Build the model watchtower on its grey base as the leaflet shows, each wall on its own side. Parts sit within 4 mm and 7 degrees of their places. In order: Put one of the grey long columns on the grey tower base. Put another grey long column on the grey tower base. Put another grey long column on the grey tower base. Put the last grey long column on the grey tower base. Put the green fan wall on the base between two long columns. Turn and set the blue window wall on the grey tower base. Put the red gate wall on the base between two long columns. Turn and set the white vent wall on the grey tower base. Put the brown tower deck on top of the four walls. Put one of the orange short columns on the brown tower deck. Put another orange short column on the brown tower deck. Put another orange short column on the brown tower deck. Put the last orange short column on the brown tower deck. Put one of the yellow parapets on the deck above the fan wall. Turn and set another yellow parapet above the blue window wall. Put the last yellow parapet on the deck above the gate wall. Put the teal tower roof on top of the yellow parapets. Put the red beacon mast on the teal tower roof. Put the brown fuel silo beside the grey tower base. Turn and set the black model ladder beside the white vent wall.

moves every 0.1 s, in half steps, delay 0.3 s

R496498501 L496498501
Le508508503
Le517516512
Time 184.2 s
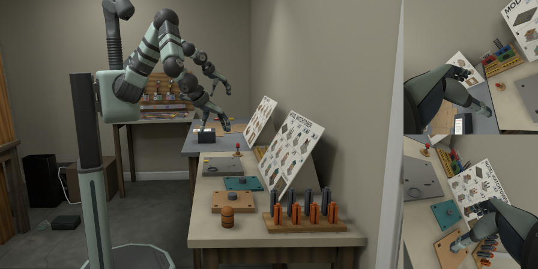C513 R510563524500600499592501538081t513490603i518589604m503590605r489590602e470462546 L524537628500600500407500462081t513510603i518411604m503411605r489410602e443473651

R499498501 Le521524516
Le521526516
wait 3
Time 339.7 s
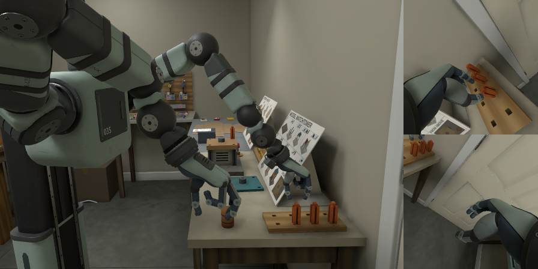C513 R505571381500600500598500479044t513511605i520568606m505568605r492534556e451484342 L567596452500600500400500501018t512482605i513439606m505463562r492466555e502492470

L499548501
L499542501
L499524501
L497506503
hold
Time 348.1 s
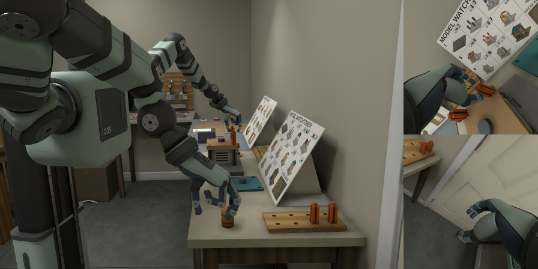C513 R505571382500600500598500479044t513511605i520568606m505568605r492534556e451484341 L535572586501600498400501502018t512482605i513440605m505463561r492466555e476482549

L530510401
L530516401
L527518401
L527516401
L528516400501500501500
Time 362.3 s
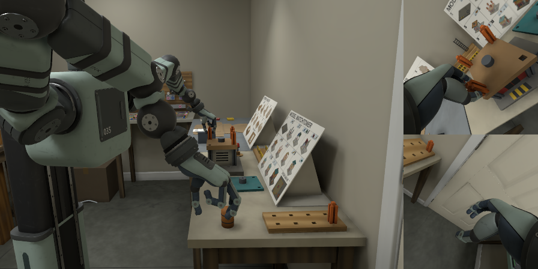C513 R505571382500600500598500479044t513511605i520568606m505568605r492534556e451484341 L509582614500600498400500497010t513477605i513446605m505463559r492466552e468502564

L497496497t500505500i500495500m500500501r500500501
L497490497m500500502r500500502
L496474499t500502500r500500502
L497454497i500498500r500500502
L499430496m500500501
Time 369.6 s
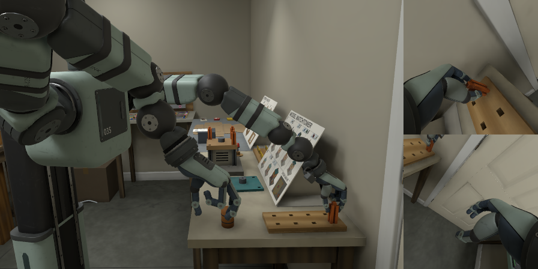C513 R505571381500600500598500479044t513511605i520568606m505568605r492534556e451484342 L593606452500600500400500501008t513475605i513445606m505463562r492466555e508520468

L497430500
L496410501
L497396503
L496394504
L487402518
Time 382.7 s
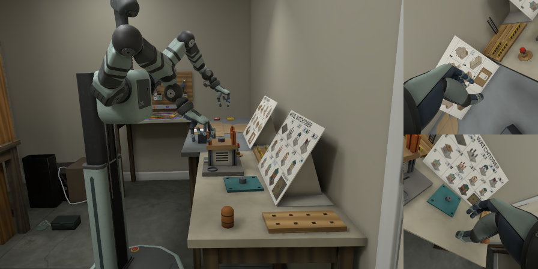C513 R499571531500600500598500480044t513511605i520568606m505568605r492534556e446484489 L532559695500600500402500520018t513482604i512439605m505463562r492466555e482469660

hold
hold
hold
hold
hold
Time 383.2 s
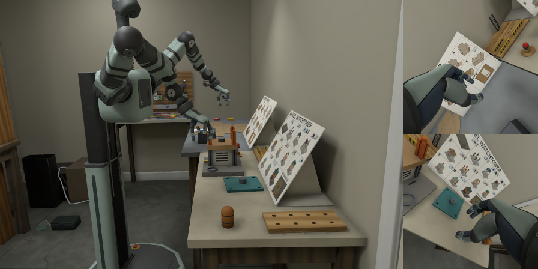C513 R499571534500600500598500480044t513511605i520568606m505568605r492534556e445484493 L532559697500600500402500520018t513482604i512439605m505463562r492466555e482469664

hold
hold
hold
L504496485
L513496468500498500500t500498500i500502500
L522510445500496500500t500495500i500505500
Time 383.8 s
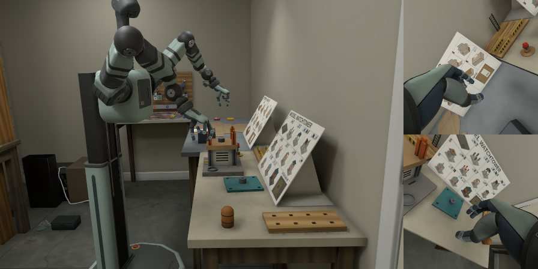C513 R499571534500600500598500480044t513511605i520568606m505568605r492534556e446484493 L532559698500600500402500520018t513482604i512439605m505463562r492466555e482469664

L531528428500496500500i500506500
L537540420500496500500t500496500i500506500
L538546419500496500500i500504499
L535546419500496500500t500493498i501507498m500500499r500500498
L535546419501494499500t500499500i500501500m500500501r500501500
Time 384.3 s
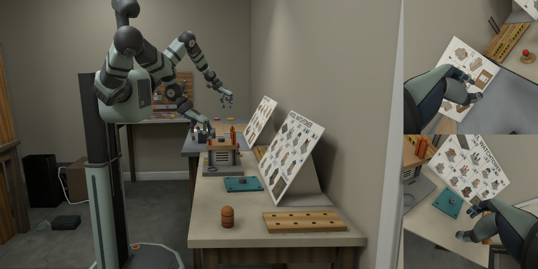C513 R498571534500600500598500480044t513511605i520568606m505568605r492534556e446484493 L537562687500600500402500518012t513478604i512443606m505463562r492466555e484470656

L535546419t500499500i500502500m500501500r500500501
L538546419500496500500t501496499i501505499m500500499r500500499
L538546419499494499500t500501500i500499500m500500501r500499500
L537548420499494499500i500496501m500500501e514546439
L537548420500496500500i499495501r500500501e512542455
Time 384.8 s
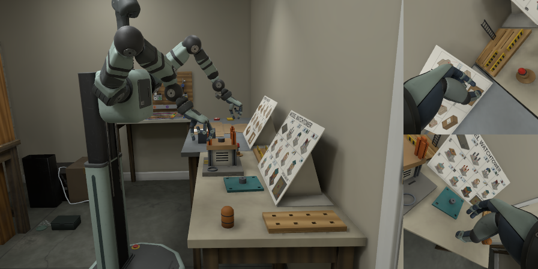C513 R499571534500600500598500480044t513511605i520568606m505568605r492534556e446484493 L548575665500600500401500514005t513474604i513449605m505463562r492467555e490478639

L537546420500496500500t500501501e510536470
L537546420500496500500e512536480
L537546420501496499500e514540486
L537546420500494497500e517542495
L537546423499494499500e517552489
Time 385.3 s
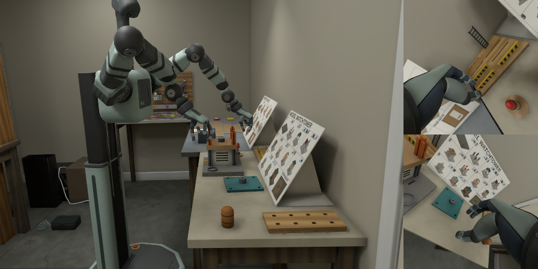C513 R499571534500600500598500480044t513511605i520568606m505568605r492534556e446483493 L560588642500600500400500509007t513475604i513447605m505463563r492466555e494489626

L534544428500496500500e517560486
L528542437500496500500e517560492
L519536456e511550495
L512528475e507540496
L503514489e504524499
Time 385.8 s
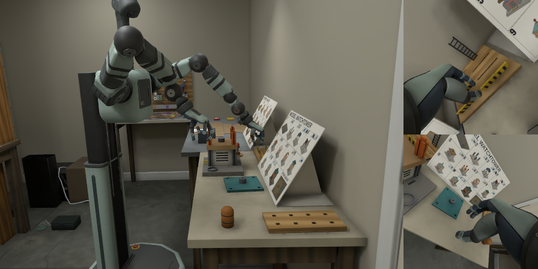C513 R499571534500600500598500480044t513511605i520568606m505568605r492534556e446484493 L570601620500600500400500505007t513475605i513447605m505463563r492466555e498501623

hold
hold
hold
hold
hold
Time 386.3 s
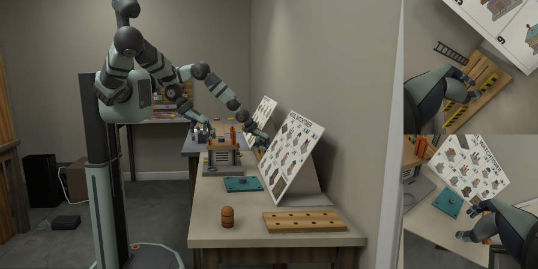C513 R498571534500600500598500480044t513511605i520568606m505568605r492534556e445484493 L573608613500600500400500504007t513475605i513447605m505463563r492466555e499509622

L500500503
L500500506
hold
hold
hold
L499510499
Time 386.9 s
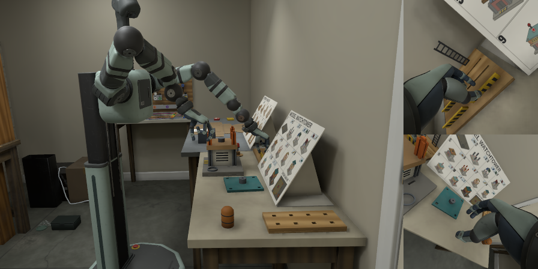C513 R499571534500600500598500480044t513511605i520568606m505568605r492534556e445484493 L574608614500600500400500504007t513475605i513447605m505463563r492466555e500509622

L499524496501498499500
L497528497
L497522500
L499512501
hold
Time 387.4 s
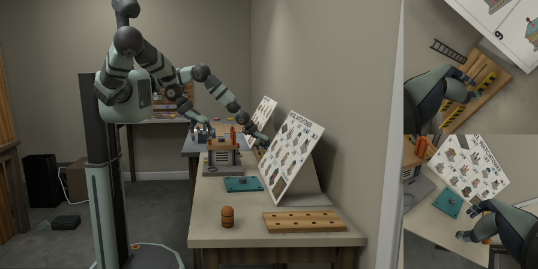C513 R499571534500600500598500480044t513511605i520568606m505568605r492534556e445484493 L574612613500600501400500503007t513475605i513447605m505463563r492466555e500513621

hold
Lt500497500i500501500
Lt500494500i501504500
Lt500494500
Lt500494500i501504500
Lt500495500i500504500
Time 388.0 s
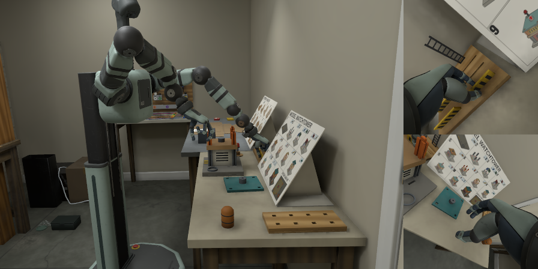C513 R498571534500600500598500480044t513511605i520568606m505568605r492534556e445484493 L574614613500600501400500503004t513472605i513448605m505463563r492466555e500514621

Li500504500
L497496503t500500499i500505500
L499480501t500498499i500503500
L499460501t500494498i500503498m500500499r500500499
L497436500i500502499m500500498r500500498
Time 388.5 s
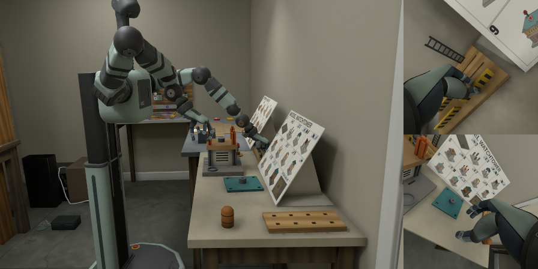C513 R498571534500600500598500480044t513511605i520568606m505568605r492534556e445484493 L574613613500600501400500503000t513468605i514453606m505463563r492466555e500514621

L492420500t500494499m500500497
L479412495r500500498e480424508
L462412490t501497499i501504498e472418508
L445420484499498501500e465418507
L432432476499496501500e462424509
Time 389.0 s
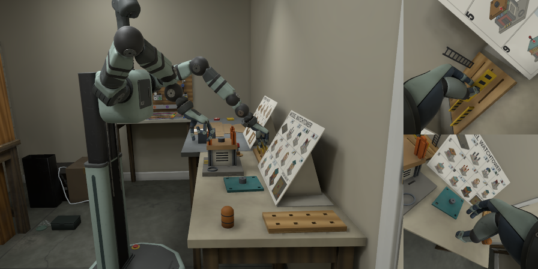C513 R499571534500600500598500480044t513511605i520568606m505568605r492534556e445484493 L573599613501600501400501503000t512466605i513452606m505463560r492466554e498503621

L428434475500496500500e457430511
L427436476500496500500e455436511
L427436476e452440511
L427438476500498500500e445444503
L428446478500496500500e448454501
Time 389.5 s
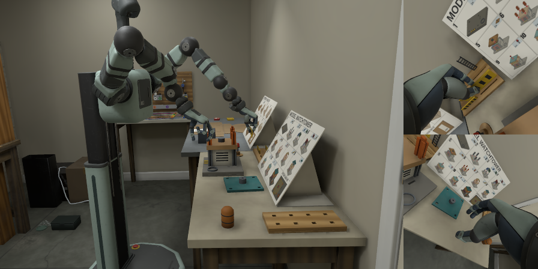C513 R498571534500600500598501480044t513511605i520568606m505568605r492534556e446484493 L554577606501600500400501500000t513466605i514453605m505463560r492466553e484477624

L435460479e463466508
L456490487e487488507
L479514495
L494516500
L499506501
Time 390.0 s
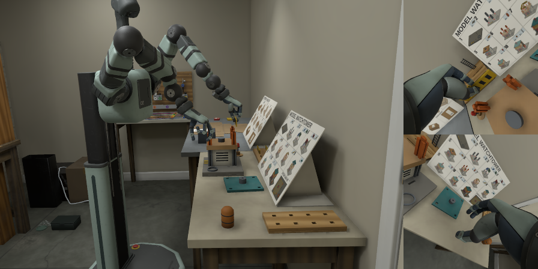C513 R498571533500600500598500480044t513511605i520568606m505568605r492534556e446483493 L538565600501600500400501498000t513466605i514453605m505463560r492466553e473466625

hold
hold
hold
hold
hold
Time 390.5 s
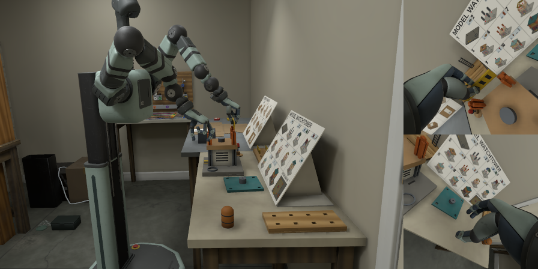C513 R498571534500600500598500480044t513511605i520568606m505568605r492534556e446484493 L537568599501600500400501498000t513466605i514453605m505463560r492466553e473466625

hold
hold
hold
L493502504499500496500
L491504506497502491500
L493502504
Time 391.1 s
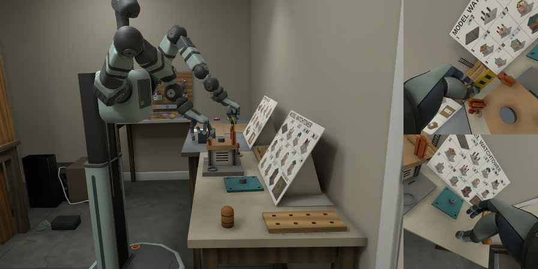C513 R499571534500600500598500480044t513511605i520568606m505568605r492534556e446484493 L537568599501600500400501498000t513466605i514453605m505463560r492466553e473466625

hold
hold
hold
hold
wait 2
L497504503
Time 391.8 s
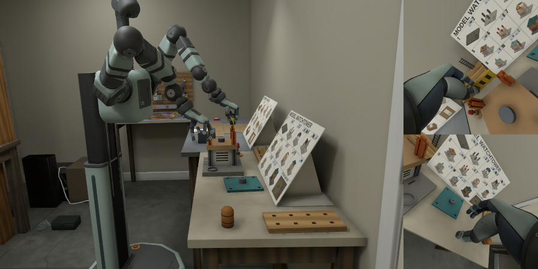C513 R499571534500600500598500480044t513511605i520568606m505568605r492534556e446484493 L536568600504600499400504499000t513466605i514453605m505463560r492466553e473466624

L499510504e517510506
L500512503e524512510
L500512503e521512507
L497512503e516512502
L496512501
L499506501
hold
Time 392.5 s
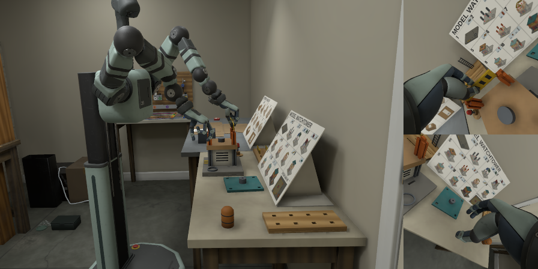C513 R499571534500600500598500480044t513511605i520568606m505568605r492534556e446484493 L536571600504600499400504498000t513466605i514453605m505463560r492466553e477468626

hold
L497512503
L497528503
L499540501
L499544501
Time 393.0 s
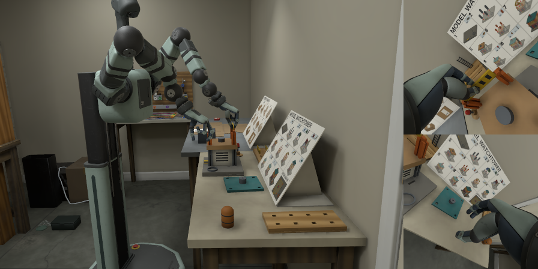C513 R498571534500600500598500480044t513511605i520568606m505568605r492534556e446483493 L536573600504600499400504499000t513466605i514453605m505463560r492466553e478469626

L499538501501500499500
L499528504
L497516503e514518500
L497508503e514512509
L499502501e510506507
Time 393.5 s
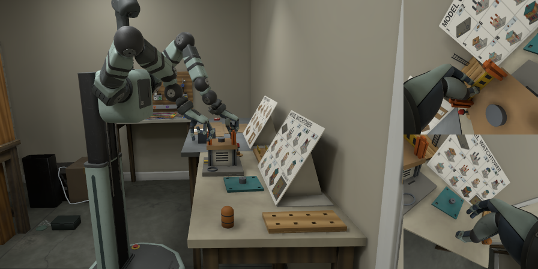C513 R499571534500600500598500480044t513511605i520568606m505568605r492534556e446484493 L536583600504600499400504499000t513466605i514453605m505463560r492466553e482476622

hold
hold
Li500503500
L499498501t500499500i500501500
Lt500501500i500500499
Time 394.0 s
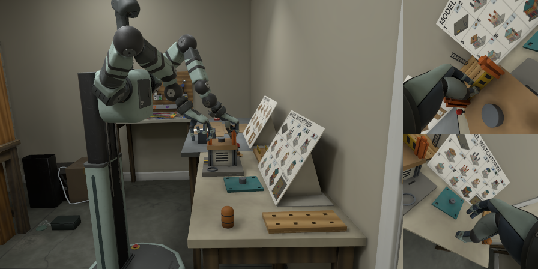C513 R498571534500600500598500480044t513511605i520568606m505568605r492534556e446484493 L536585600505600499400505498000t513466605i514453605m505463560r492466553e485478622

Li500499499
L499498504t500501500
L499492504t500501500i500498500
L499474501t500503500i500497500
L499452501t500507500i499495501m500500501r500500501
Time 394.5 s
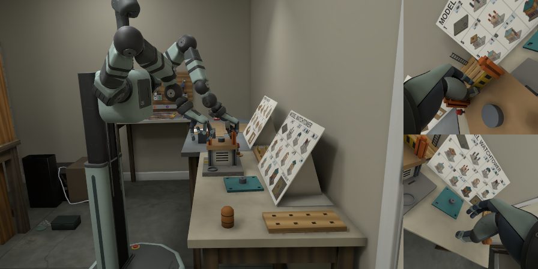C513 R499571534500600500598500480044t513511605i520568606m505568605r492534556e446484493 L536585599504600500400504499000t513467605i514452605m505463560r492466553e485478622

L501428507m500500502r500500502
L510418516r500500502
L532452542
L556498566500502503500m500500501r500500501
L568530576
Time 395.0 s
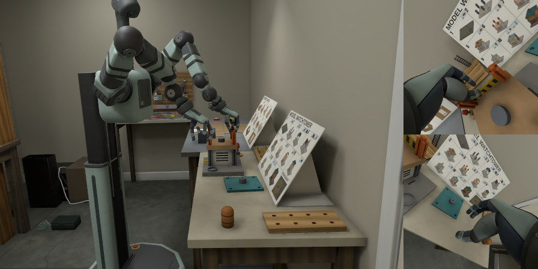C513 R499571533500600500598500480044t513511605i520568606m505568605r492534556e446484493 L536576600505600499400505499005t513473605i513447606m505463561r492466554e480471626

L570542577500502503500
L567544577500502503500
L562544576501502501500
L564544575500502500500
L564544575500502500500
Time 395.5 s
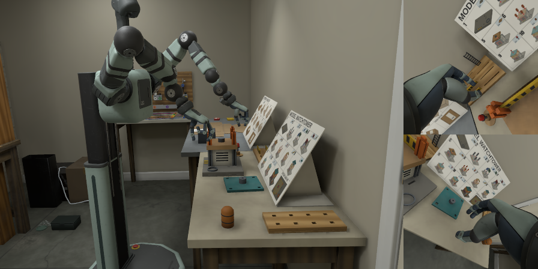C513 R499571534499600500598501480044t513511605i520568606m505568605r492534556e446484493 L551575616502600499400502500007t513475605i513447606m505463562r492466555e486473640

L563550573500502503500
L558558566500502503500
L540570547500502500500
L519578526
L505566511
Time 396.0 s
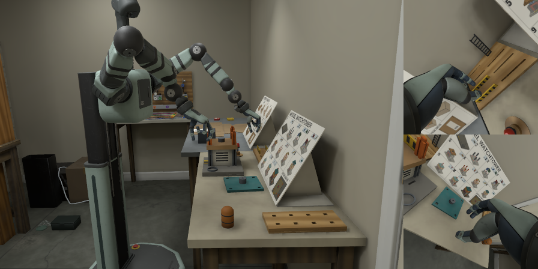C513 R498571534500600500598500480044t513511605i520568606m505568605r492534556e446484493 L569588636500600500400500502007t513475605i513447606m505463562r492466555e498488651

L499546501
L497522497
hold
hold
hold
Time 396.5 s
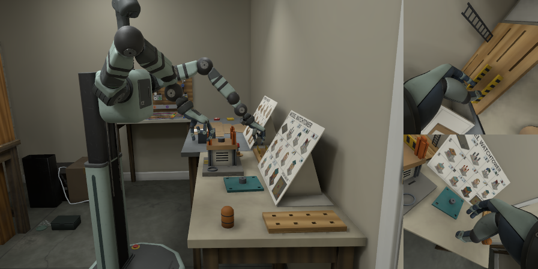C513 R499571534500600500598500480044t513511605i520568606m505568605r492534556e445483493 L575606643500600500400500503007t513475605i513447606m505463562r492466555e504504653

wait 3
L497496500
hold
L497498500
hold
L497502500
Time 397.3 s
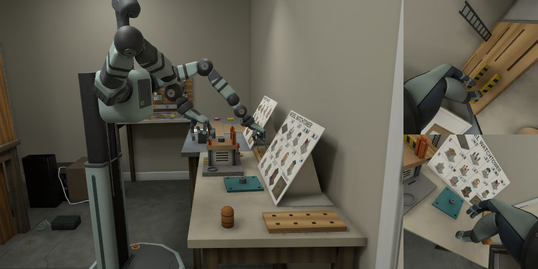C513 R499571534500600500598500480044t513511605i520568606m505568605r492534556e446483493 L575606643500600500400500503007t513475605i513447606m505463562r492466555e504505653

L497514497
L496526496500502500500
L496530496
L496528499
L497514500
hold
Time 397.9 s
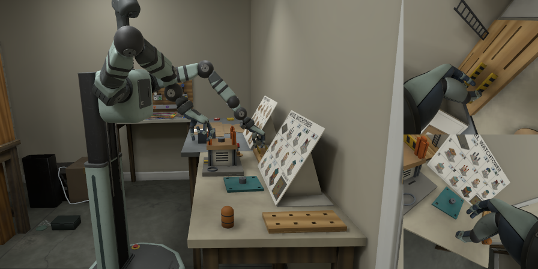C513 R499571534500600500598500480044t513511605i520568606m505568605r492534556e446483493 L574611642500600500400500504007t513475605i513447606m505463562r492466555e505509652

hold
Lt500495500i501505500
L499500501t500494500i501506500
Lt500494500i501507500
Lt500494500i501507500
Lt500494500i501506499
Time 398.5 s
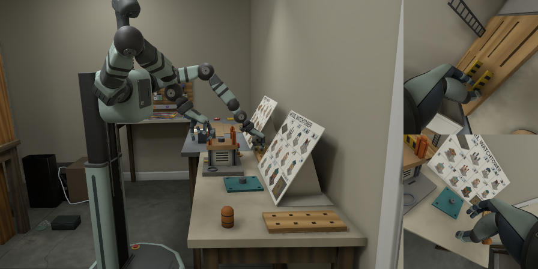C513 R498571534500600500598500480044t513511605i520568606m505568605r492534556e446483493 L574613642500600500400500504006t513474605i513447606m505463562r492466555e505510652

Lt500497499i500503499
L497498500t500497498i500504498m500500499r500500499
Lm500500498r500500498
L497488500
L497468500m500500498
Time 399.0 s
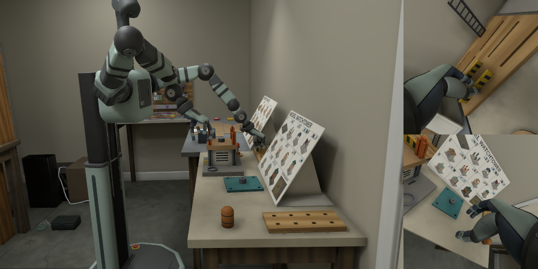C513 R499571534500600500598500480044t513511605i520568606m505568605r492534556e446483493 L574614642500600500400500504000t513468605i514454606m505463562r492466555e506511652

L499444501
L499422501
L499404501
L496398501500502500500
L490398496500508500500
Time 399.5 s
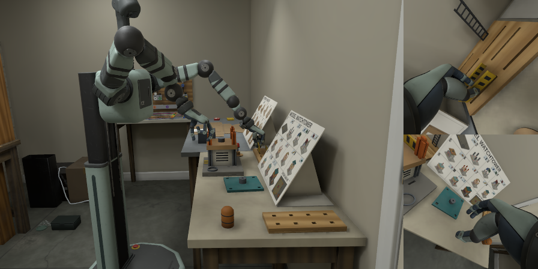C513 R499571534500600500598500480044t513511605i520568606m505568605r492534556e446483493 L574605642500600500400500504000t512468604i514455605m505463559r492466553e503501653

L479402490500516500500
L468420484500524500500
L458448480500532500500
L455470477500536500500
L458482477500536500500
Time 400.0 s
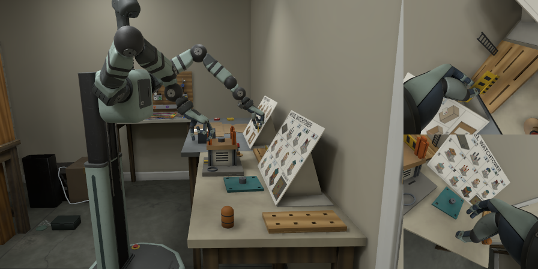C513 R499571534500600500598500480044t513511605i520568606m505568605r492534556e446483493 L571579640501600500401501512000t512468604i514455605m506463559r492466553e494482656

L456486478500536500500
L455486477499536501500
L455486477499536501500
L455486477500536500500
L455486477500536500500
